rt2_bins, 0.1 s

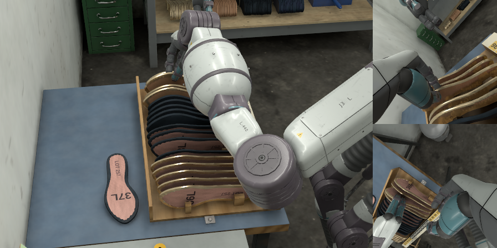R 474 -315 193, 0 96 -26, 9 -26 -96, 36, tips 21 30 153, 30 86 155, 6 86 155. L 584 -176 106, 30 -2 -95, -2 100 -3, 3, tips 22 -45 153, 30 -68 155, 6 -69 153. Base. Camera 712 1062 993, -10 -75 -66, -99 12 1

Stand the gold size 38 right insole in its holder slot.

0 128 128 128 128 128 128 179 128 128 128 128 128 128 128 128 128 128 128 128 128 128 128 255 128 132 130 128 124 130 128 125 129 128 128 128
